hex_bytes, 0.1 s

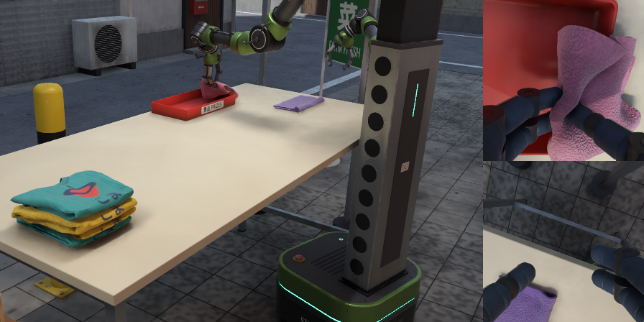R 462 455 2527, -13 99 9, 98 14 -16, 47, tips 0 -33 146, 12 31 147, -12 31 147. L -97 518 2306, 5 100 8, 54 -9 83, 1, tips 0 10 143, 12 -8 145, -12 -9 145. Base. Camera 603, 1 35 94, 100 -4 0

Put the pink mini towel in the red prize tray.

800800800800800800A068008008008008008008008008007FE7918267D5803801FFF800800800800800800800800800800800800
